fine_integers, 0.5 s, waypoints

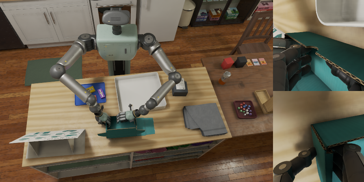R 603 -105 33, 18 27 -95, -3 96 27, 3, tips 0 -11 144, 23 9 147, 0 10 147, -23 11 147. L 585 4 53, 6 -76 -65, 3 65 -76, 25, tips 0 23 145, 23 -21 147, 0 -21 146, -23 -21 146. Base. Camera 1189 32 1584, -49 7 -87, 6 100 4
60319,-10505,3321,-82,29296,4086,324,0,-1081,14370,2303,895,14664,0,1012,14709,-2303,1145,14688,58509,423,5313,17,27909,-12903,2544,0,2262,14486,2303,-2142,14654,0,-2052,14635,-2303,-2058,14628,0,0,0

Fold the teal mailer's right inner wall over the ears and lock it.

60386,-10242,2904,-482,29535,96,0,0,1103,13184,2303,-409,14065,0,-589,14009,-2303,-753,13790,58471,455,5322,233,27931,-12979,2493,0,2272,14476,2303,-2039,14620,0,-1969,14601,-2303,-2067,14622,1,10,5
